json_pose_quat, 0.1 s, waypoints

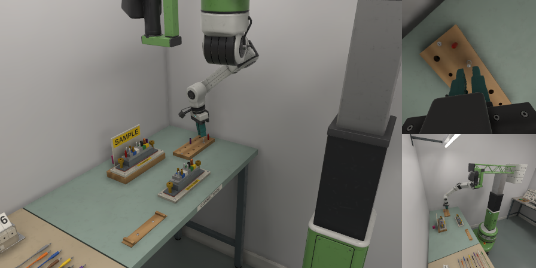R 661 -402 874, -7 -12 -99, -90 44 1, 13. Base. Camera -170 939 1614, 48 -77 -43, -85 -53 -1
{"arm": {"position": [0.661, -0.402, 0.874], "rotation": [0.060, 0.526, -0.848, 0.034], "gripper": 0.013}, "base": [0.000, 0.000, 0.000]}

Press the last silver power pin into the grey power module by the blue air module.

{"arm": {"position": [0.661, -0.402, 0.872], "rotation": [0.057, 0.529, -0.846, 0.036]}}
